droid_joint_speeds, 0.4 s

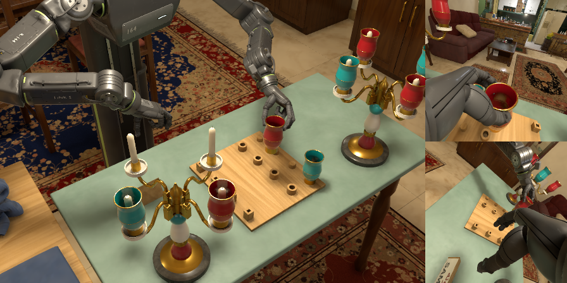R joints 36 77 -51 132 87 -52 -24, 363 -199 251, 0 0 -100, 34 94 0, 69, tips 12 -2 105, 20 79 106, 5 80 105, -8 33 56, -18 33 50. L joints 34 39 -54 107 11 -48 109, 573 80 225, 33 -69 -64, -90 -43 0, 45, tips 13 -11 104, 20 -70 105, 5 -67 105, -8 -35 47, -18 -35 43. Torso joints 818. Base. Camera 1187 -771 1090, -53 52 -67, 70 71 -1

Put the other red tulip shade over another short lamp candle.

[0.00, 0.00, 0.00, 0.00, 0.00, 0.00, 0.00, 0.14, 0.000, 0.000, 0.000, 0.000, 0.000, 0.000, 0.000, 0.000, 0.000, 0.000, 0.000, 0.000, 0.000, 0.000, 0.000, 0.36, -0.29, -0.15, 0.13, 0.30, -0.30, -0.23, 0.63, 0.000, 0.000, 0.000, 0.000, 0.000, 0.000, 0.000, 0.000, 0.000, -0.002, -0.002, 0.000, 0.000, 0.000, 0.000, 0.000, 0.000, 0.000, 0.000]
